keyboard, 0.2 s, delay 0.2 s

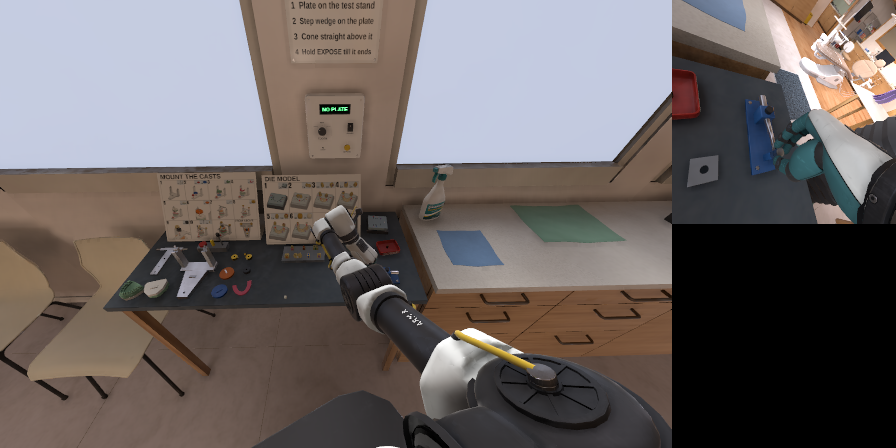R 105 660 517, 0 100 0, 82 0 -57, 8, tips 15 34 124, 24 58 126, 6 56 126, -10 42 59, -21 40 53. Base. Head -26 41. Camera 729, 0 66 76, 100 0 0

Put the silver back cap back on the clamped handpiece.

> s1 q6 z5 thumb -1 -4 1 index 0 4 0 middle 0 4 0
